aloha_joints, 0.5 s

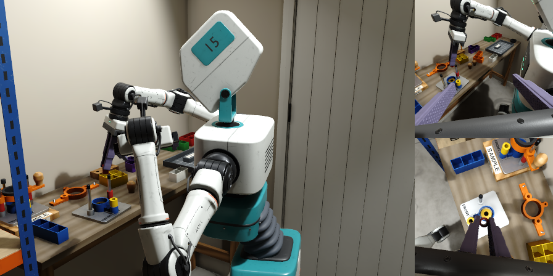R joints 106 12 -80 85 -84 88 29, 487 47 1013, 21 23 -95, 73 -69 0, 18. L joints 4 68 63 131 -36 91 3, 237 231 1148, 32 -83 -46, -89 -43 16, 128. Torso joints 268. Base. Camera -239 1263 1515, 27 -92 -28, -96 -29 0
[0.072, 1.190, 1.101, 2.290, -0.636, 1.594, 0.055, 1.00, 1.848, 0.214, -1.396, 1.487, -1.464, 1.542, 0.500, 0.14, 0.268, 0.000, 0.000, 0.000]

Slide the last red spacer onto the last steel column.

[0.071, 1.188, 1.101, 2.289, -0.636, 1.594, 0.054, 1.00, 1.811, 0.021, -1.402, 1.184, -1.482, 1.495, 0.217, 0.00, 0.268, 0.000, 0.000, 0.000]
